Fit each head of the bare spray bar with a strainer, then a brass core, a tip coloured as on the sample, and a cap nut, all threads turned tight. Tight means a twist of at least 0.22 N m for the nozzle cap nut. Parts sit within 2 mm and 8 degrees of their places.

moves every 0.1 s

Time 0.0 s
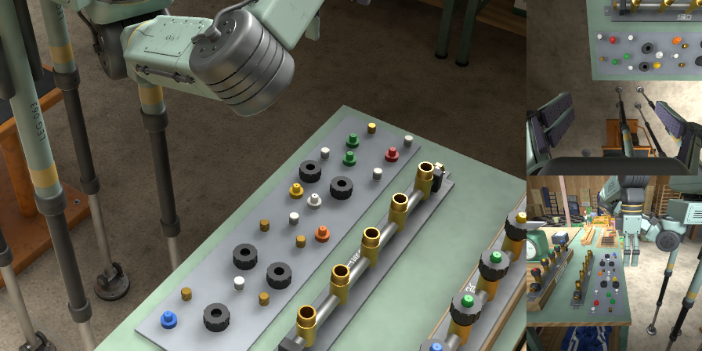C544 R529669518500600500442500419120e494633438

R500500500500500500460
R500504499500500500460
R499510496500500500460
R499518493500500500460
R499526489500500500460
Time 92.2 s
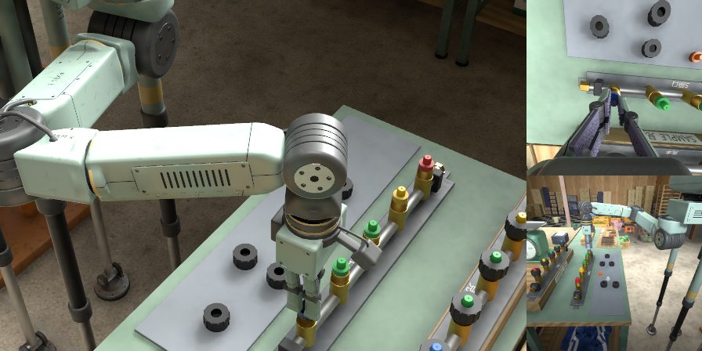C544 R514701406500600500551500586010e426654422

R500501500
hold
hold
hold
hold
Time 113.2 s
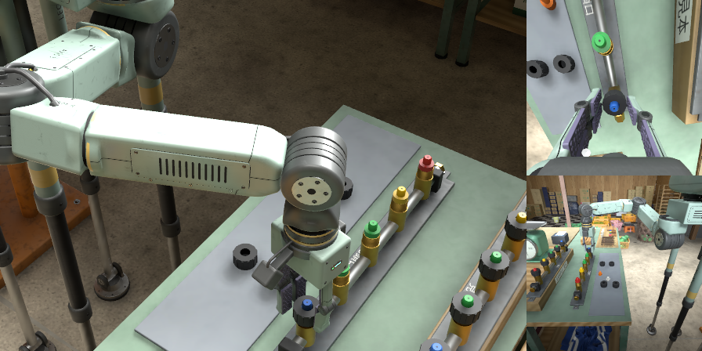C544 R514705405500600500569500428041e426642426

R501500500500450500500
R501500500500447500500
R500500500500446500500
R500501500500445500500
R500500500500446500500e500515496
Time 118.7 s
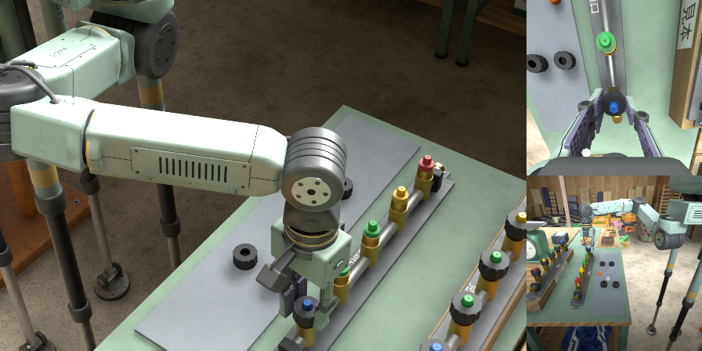C544 R514706405500600500570500428033e426642426

R499500500500515500500
R499500500500507500500
hold
hold
R500500500500501500504
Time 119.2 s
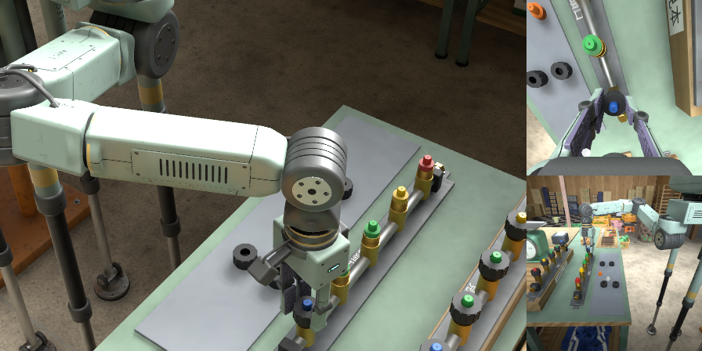C544 R514706405500600500559500420033e426642426

hold
hold
R500500500500500500511
hold
hold
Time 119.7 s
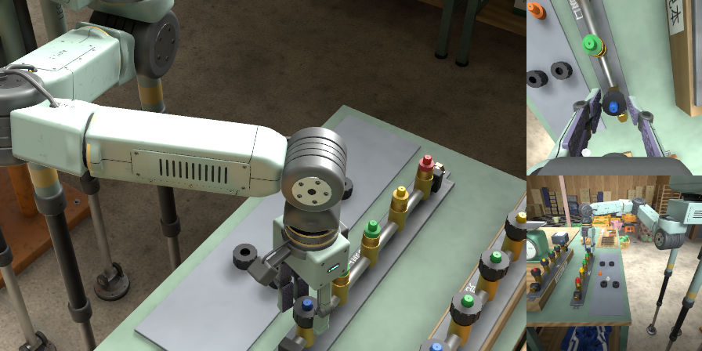C544 R514706405500600500559500420043e426642426

hold
R500498500
R500493500e500501500
R500487500500495500500
R500482501500485500500
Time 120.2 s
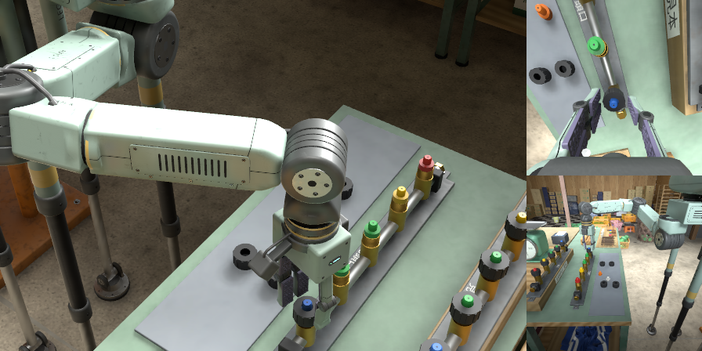C544 R514703405500600500562500421044e426642426

R498480505500473500500
R496482513500460500500
R494491521500453500500
R493503526500452501500
R493513527500451501500
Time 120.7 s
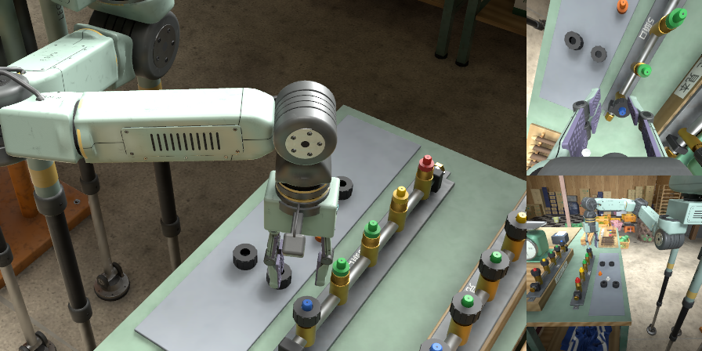C544 R511697415500600499600500492044e422644426

R493516526500452500500
R493518526501452500500e491523497
R493518525501452500500e492524497
R493519524501452500500e494522498
R493520523500452500500e496523498
